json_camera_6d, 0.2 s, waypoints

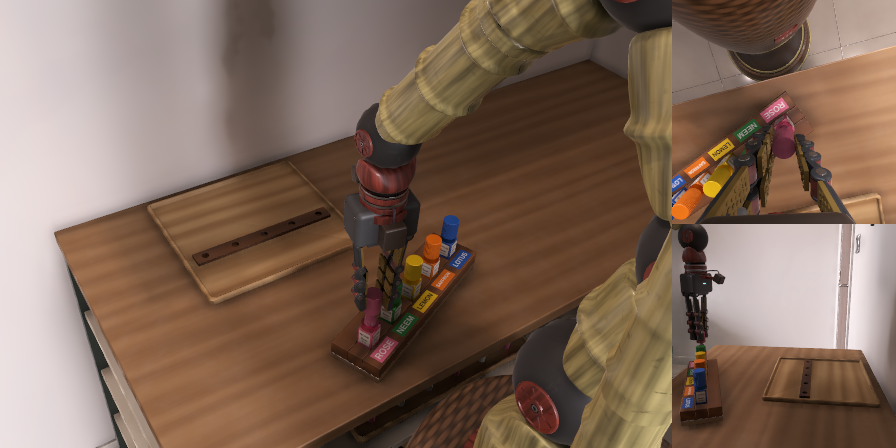R 55 103 1023, -4 76 64, -93 20 -29, 25. Base. Camera 878, 4 -76 -65
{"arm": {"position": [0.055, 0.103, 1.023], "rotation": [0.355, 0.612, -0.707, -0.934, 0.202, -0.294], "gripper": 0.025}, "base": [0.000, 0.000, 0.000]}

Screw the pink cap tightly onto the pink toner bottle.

{"arm": {"position": [0.055, 0.107, 1.026], "rotation": [0.355, 0.612, -0.707, -0.934, 0.202, -0.294], "gripper": 0.019}, "base": [0.000, 0.000, 0.001]}
